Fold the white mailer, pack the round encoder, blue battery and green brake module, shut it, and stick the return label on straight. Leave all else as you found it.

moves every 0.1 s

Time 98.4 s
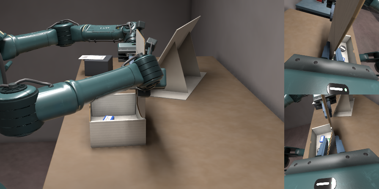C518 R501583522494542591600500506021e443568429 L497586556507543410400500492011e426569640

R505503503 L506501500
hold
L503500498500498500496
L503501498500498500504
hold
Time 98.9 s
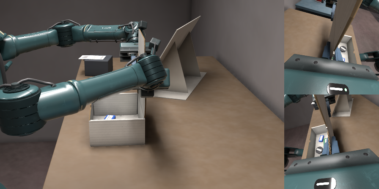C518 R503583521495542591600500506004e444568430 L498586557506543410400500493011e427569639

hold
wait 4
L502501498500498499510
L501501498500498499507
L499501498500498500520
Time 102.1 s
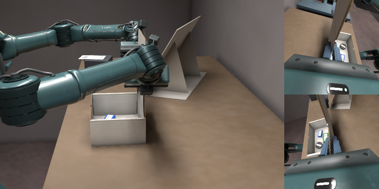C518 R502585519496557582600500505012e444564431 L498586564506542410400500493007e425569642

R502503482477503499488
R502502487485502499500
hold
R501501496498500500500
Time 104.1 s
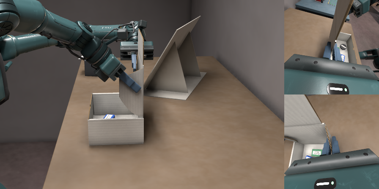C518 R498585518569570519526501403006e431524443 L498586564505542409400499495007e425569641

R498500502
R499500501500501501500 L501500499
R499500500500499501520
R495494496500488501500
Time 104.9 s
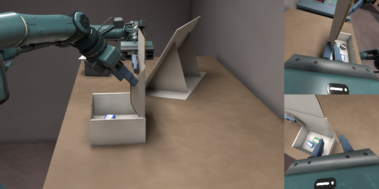C518 R492577512557571541559500419052e424533424 L498586564506542409400500493007e425569642

R496478473500470500500e496548465
R503487475501470500500e502543478
R515503483506470499500
R524517489509469498500
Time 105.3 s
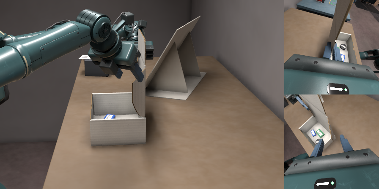C518 R495573501531567568590502457052e425552414 L498586564506542410400500493007e425569642

R528523491511470497500
R526522492511471497500
R525521491510472497500
R522518492509475497500
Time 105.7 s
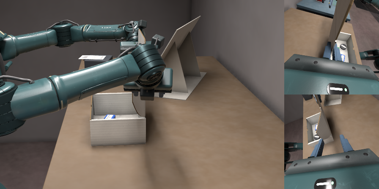C518 R506582497500555584600502498052e437564421 L498586564506542409400500493007e425569642

R512511495506486498500
hold
R500499500500500499500
hold
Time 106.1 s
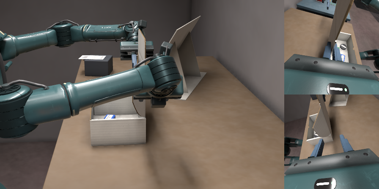C518 R508584497494551586600500507052e441568426 L498586564506542409400500493007e425569642

R501500502500500500500
R503500511503500500500
R503501520505499500500
R499501525
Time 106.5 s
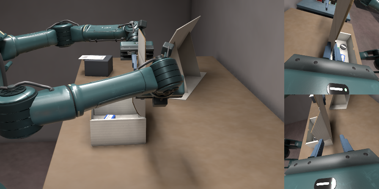C518 R509584501493548587600500508052e443569428 L498586564506542409400500493007e425569642

R494500525502500500500
R488499523502500500500e499498498
R484500520503500501500
R482500521503500501500
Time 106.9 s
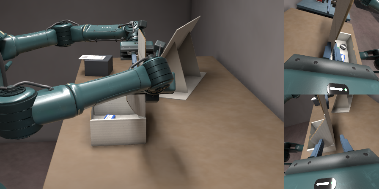C518 R504584512493544589600500508052e443569428 L498586564506542409400500493007e425569642

R484501523503500500493
R487500525502500500500
R491500526501500500489
R496500527
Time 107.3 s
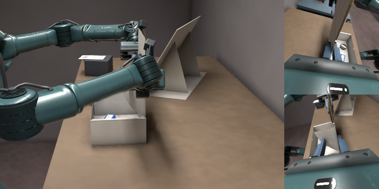C518 R499584523493542590600500508039e443570428 L498586564506542410400500493007e425569642

R500501524500500500489
R503501515
R504501507500500500485 L501500499500499500500
R506500502
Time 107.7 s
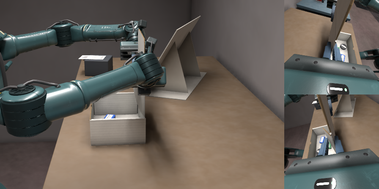C518 R500584528493542590600500508017e446570432 L498586564506542410400500494007e425569642

R505500502500500500487
R506500501
R505500501 L500500499500499500511
L499500499
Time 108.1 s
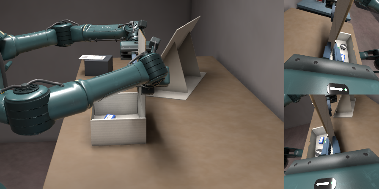C518 R502584529492542590600500509008e447570435 L498586564506542410400500493008e425569642

R503500500500501500497 L497500499500499500524
L496500502
R500500500500501500500 L494500505500500500521
L492500513
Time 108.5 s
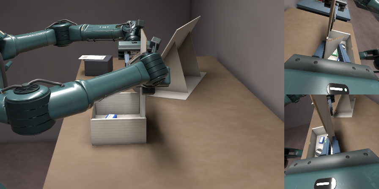C518 R503584529492542590600500508007e447570435 L496586565507542410400500493045e423569643

L491500521500500500517
L491500531501500500500
L492497536502500500500
L498483537502500500500
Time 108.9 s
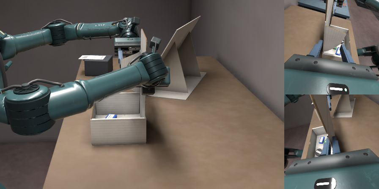C518 R503584529493542590600500508007e447570435 L492585579507544411400500492058e417570649

L506469533502500500488e499483498
L519463521504499498500
L530463509507498495500
L537464502512497491500
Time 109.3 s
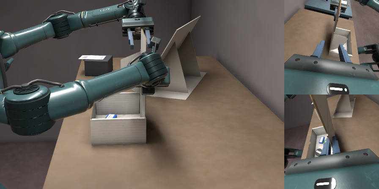C518 R503584529493542590600500508007e447570435 L502569587511551414401506490046e422561644

L538466496516496487500
L531474481518495486500
L522481467518494486500
L514488457518494486500
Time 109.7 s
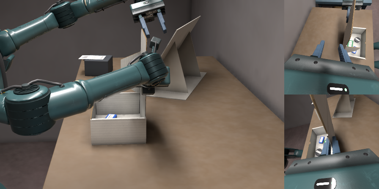C518 R503584529493542590600500508007e447570435 L513559580526565429404526488046e429549631

L509492453518494486500
L506493452518494486500e498472481
Re499496499 L503492451517494486500e498470476
L500491452516495487500e498471472
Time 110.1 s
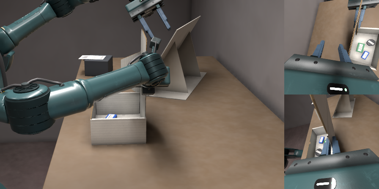C518 R503584529493542590600500508007e447569435 L516555556548574453414550491046e428538623

L498491452513496489500
L495490450507498494500
L494491455
L496494473
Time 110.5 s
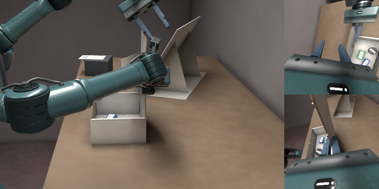C518 R503584529493542590600500508007e447569435 L514551537555574462418557494046e429529609

L499498492500500500500
hold
hold
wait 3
L500501500
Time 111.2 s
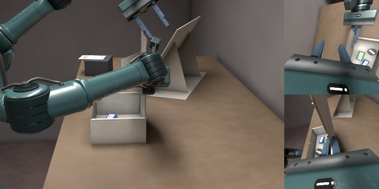C518 R503584529493542590600500508007e447569435 L514551536555574462418557494046e430529607

hold
hold
L497500499
L483501497500500502500
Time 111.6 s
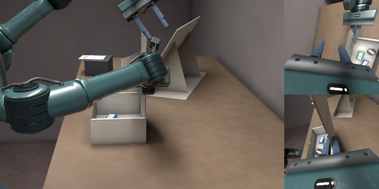C518 R503584529493542590600500508007e447569435 L512551536554575462418557494046e429529607

L469503495500500504500
L467509496499501505500
R502500500 L473515496499501507500
L480522497500500508500e497500507
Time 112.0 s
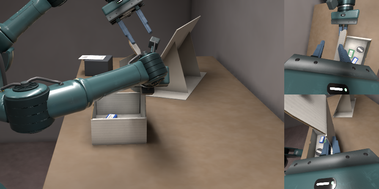C518 R502584529492543590600499509007e447569435 L500555535549578461414550494045e426527613

L486526497500500508500e500502504
L492528498500500507500
L497527498500500506500
L501523499
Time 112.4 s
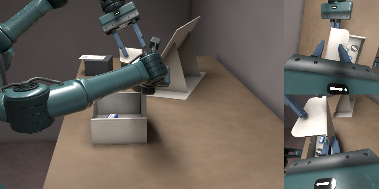C518 R503584529493542590600500508007e447569435 L496565534541582461410543494046e426528614

R500500500500501501511 L502518499
R498500500 L502511499
R497500499500500500519
R496501499
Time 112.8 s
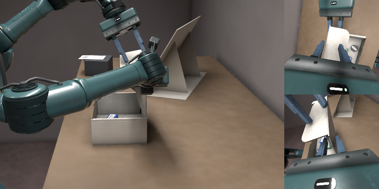C518 R502584528493542590600500508031e447569434 L496568534541582461410542494046e427530615

R495501499500500500519
R493500499
R493500500500500500519
R492500500
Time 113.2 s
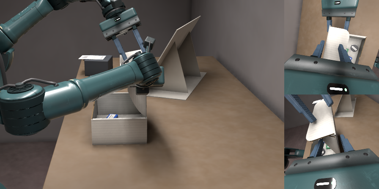C518 R499584528493542590600500508055e445569432 L496568534541582461410542494046e427530615

R492501499500500500519
R492500499
R493500498500500500513
R496500490
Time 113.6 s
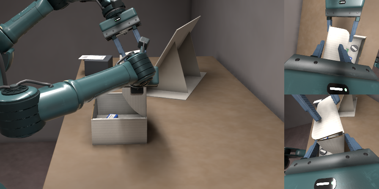C518 R495584527493543590600500508082e444569429 L496568534541582461410542494046e427530615

R499501479
R502500462498500500500
R505500451495500500460
R510503458496498500460
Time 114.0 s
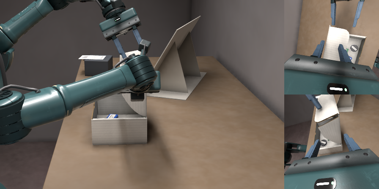C518 R496584513494546589600500507077e439569422 L496568534541582461410542494046e427530615

R516508473498496500460
R520514487500496500460
R522517496500496500461
R522519504500496500500e518503525
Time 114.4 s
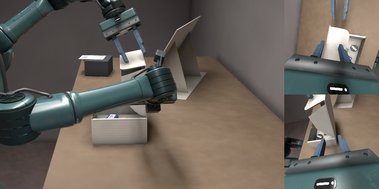C518 R504589505489547588599500513041e442572427 L496568534541582461410542494046e427530615

R522519509500496500500
R521519511500496500500
R518520514500496500500 L501502500500500500504
R508523525501498500500 L499504500
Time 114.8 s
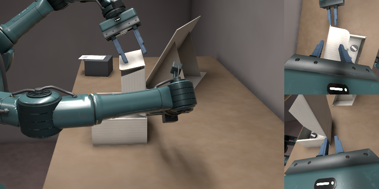C518 R513598510483546587598500519020e450574441 L496569534541582461409542494049e427530615

R497526536503500501500 L495507499
R492527541504500501500 L489510499
R491525541504500501500 L482513498
R491518531503501500500 L478516498e492495510
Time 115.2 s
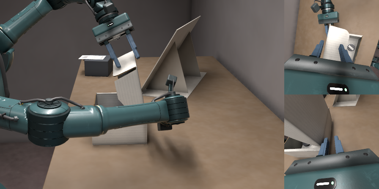C518 R510610529481541589598500520020e453582447 L490573534541582461410542494049e425530617

R493510520 L476519498e491494510
R497504509 L477522498500500499500
L480524499500500498500
L482526499500500497500
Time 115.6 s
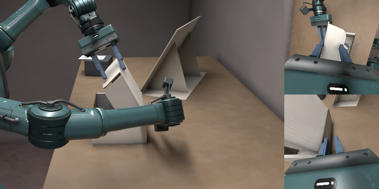C518 R509611532483541590598500519019e453583448 L481580533542581460410544494050e422528621

L485524499501500496500
L492516499
R499501500 L498507500
hold
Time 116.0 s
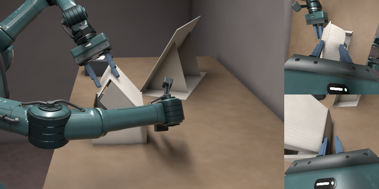C518 R509611532483541590598500519019e453583448 L476586533545580461412547494050e420527622

hold
L498511500500500496500
L494519500501500492500
L492521500501500491500e496491493
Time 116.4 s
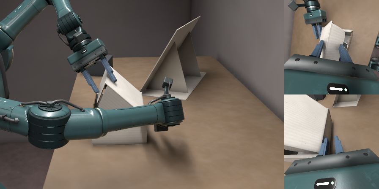C518 R509611532483541590598500519019e453583448 L474591533551577461416554495050e420526621

L494519500501500491500
L494519500501500492500
L495518500501499493500
L496516500500499494500
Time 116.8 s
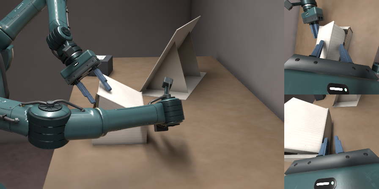C518 R509611532483541590598500519019e453583448 L471597533559571462422562495050e420525619

L495514500500500497512e507506497
L491514500499500511500e503505501
L485515499499500523519e504509506
L485515498498500522500
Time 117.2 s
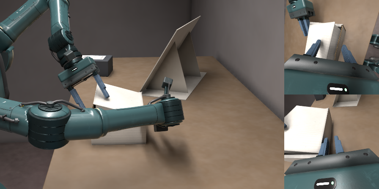C518 R508611532482541590598500519020e453584447 L467603532549578461414551494068e422528620

L489516498499500514504
L493515499500500508500
R502498498 L497513500500500504500
R508489488 L499511500
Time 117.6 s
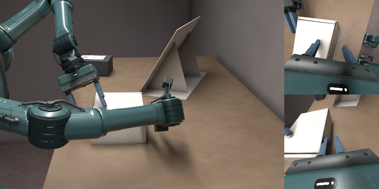C518 R509611532483541590598500519020e453583447 L463609532537584461408538494072e425531620

R514479479 L500509500
R513472479496500499500 L500506500
R507470484491499499500 L499500500
R504469486489499498500 L498490500
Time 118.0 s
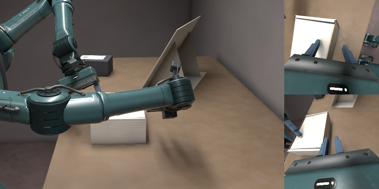C518 R514599523482548586598500520020e453576448 L463610532537584461408538494072e426532620

R504471487490500498500 L496477500e489490505
R503481492 L493464505e481487512
R501494497498500500500 L490460509e478489517
L493474507500501501500e486494513
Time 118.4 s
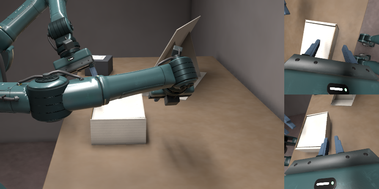C518 R514592520483554582598500520020e454569449 L460597534538584461408538493072e419528625

L497491502
hold
hold
R483499495497499497500 L506499522501502497500
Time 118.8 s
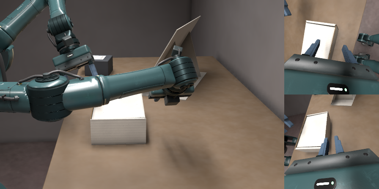C518 R514592520483555582598500520020e454569449 L460595535537584460408538495072e418527626

R466498489494498495500 L511499543502504493500
R459497486493497495500e477487456 L512498551502505492500
R459498485493497495500 L513498551503505492500
R460499485493497495500 L513498551503505492500e469524536
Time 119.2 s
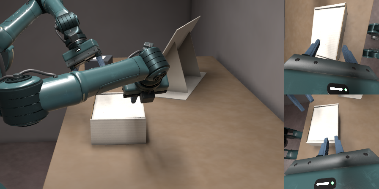C518 R496591514485565575597494524020e445564432 L466594558544581460413549503072e408537643

R459498486493497495500 L512499551503505493500e468525533
R460497486493497495500 L512498550503505493500e469527529
R463498486493497495500 L513498550503505492500e470529525
R477499491495498497500 L513498550503505492500e471528520
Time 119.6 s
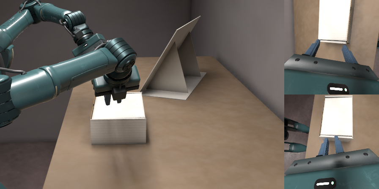C518 R481591509488572568595490528020e435561420 L471593577549577459419557510072e394549656

L513498550503505492500
L513498550503505492500
R500500501 L513498551503505492500
L513497550503505492500
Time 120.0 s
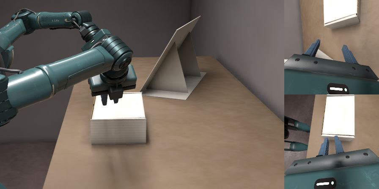C518 R479590508488573567595489529020e434560419 L477592602556572458428567520072e383560662

L512498550503505493500
L512498549503505492500
L513498550503505492500
L513497550504505492500
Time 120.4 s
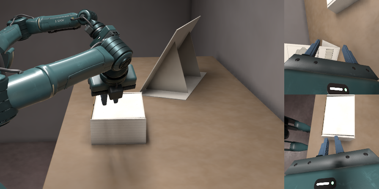C518 R479590508488573567595490529020e434560419 L482591624560567457438574528072e377567664

L512497550503505492500
L512497550503505492500
L512498546503505493500e505497499
L508498529502503495500e504495499
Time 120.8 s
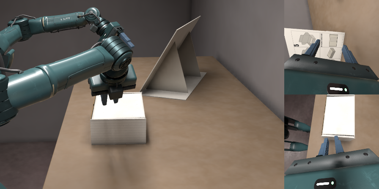C518 R479590508488573567595490529020e434560419 L487590644564562454449579535072e377568664

hold
L500500500
hold
B500500501
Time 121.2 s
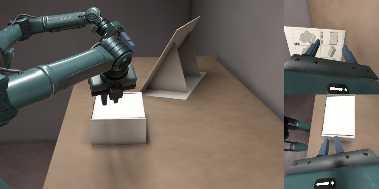C518 R479590508488573567595490529020e434560419 L488590645564561455450579535072e378567664

L500500500 B501503508
B502507521
B504512535
R500500501 B505517548
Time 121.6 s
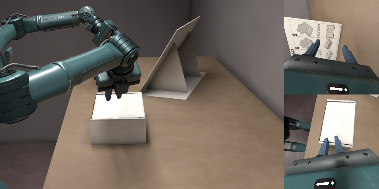C518 R481590521483573566593490536020e441560426 L479590658568562460447579531072e370567667

B506520559
B507523567
B507524572
B507525573
